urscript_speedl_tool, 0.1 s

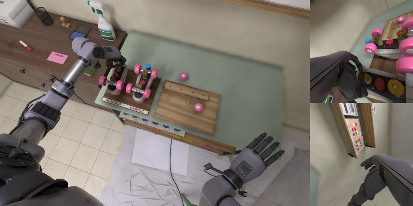R 368 570 44, 82 44 37, 18 -80 57, 96, tips 15 -12 123, 26 105 124, 5 106 125, -16 106 122, -40 102 103. L -206 711 496, -1 100 0, -85 -1 -53, 11, tips 15 -27 108, 22 -62 110, 5 -45 63, -12 -43 56, -28 -40 51. Base. Head 33 69. Camera 869, 0 93 36, 100 0 0

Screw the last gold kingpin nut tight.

speedl(in_tool([0.000, 0.000, 0.000, 0.00, 0.00, 0.00]), a=5) # right
rq_move(0) # right
set_thumb([0.000, 0.000, 0.000]) # right
set_index([0.000, 0.000, 0.000]) # right
set_middle([0.000, 0.000, 0.000]) # right
set_ring([0.000, 0.000, 0.000]) # right
set_little([0.000, 0.000, 0.000]) # right
speedl(in_tool([0.000, 0.000, 0.000, -0.03, 0.02, 1.79]), a=5) # left
rq_move(255) # left
set_thumb([0.000, 0.000, 0.000]) # left
set_index([0.000, 0.000, 0.000]) # left
set_middle([0.000, 0.000, 0.000]) # left
set_ring([0.000, 0.000, 0.000]) # left
set_little([0.000, 0.000, 0.000]) # left
set_base([0.000, 0.000, 0.00])
set_head([0.00, 0.00])
